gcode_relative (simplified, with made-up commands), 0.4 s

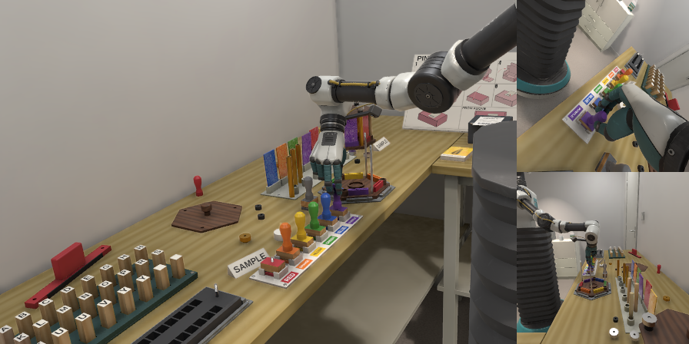R 458 -427 85, 0 -1 -100, -2 100 -1, 14, tips 15 30 124, 25 59 125, 6 60 125, -10 43 56, -22 42 51. Base. Camera 146 743 546, 38 -87 -32, -92 -37 -10

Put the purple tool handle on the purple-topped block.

G91 G1 X-0.8 Y1.1 Z0.3 A-0.1 B0.3 C-32.2 S0.3
